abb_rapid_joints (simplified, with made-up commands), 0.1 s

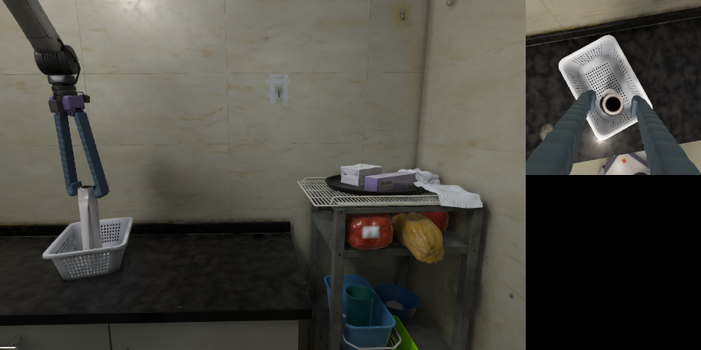R joints 38 35 95 -4 43 27, 627 -489 280, 6 -11 -99, -88 -47 0, 84. Torso joints 208. Camera -461 -223 489, 69 -71 -17, -72 -69 -1
MoveAbsJ [37.9,34.9,94.9,-4.0,43.4,26.6], v10, fine, tool0;
g_MoveTo 83.8;
Set_torso [207.6];

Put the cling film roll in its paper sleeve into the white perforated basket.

MoveAbsJ [37.7,37.1,96.3,-4.5,40.4,27.4], v200, fine, tool0;
